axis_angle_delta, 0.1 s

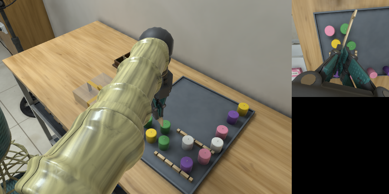R 602 -391 150, 0 1 -100, 99 -15 0, 2. Base. Camera 307 -778 675, 40 60 -69, 81 -58 -3

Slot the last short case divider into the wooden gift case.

position: 2.0 3.7 0.1; rotation: 0.10 -0.09 -0.99 8.6; gripper: 0.0
base: 0.0 0.0 0.0
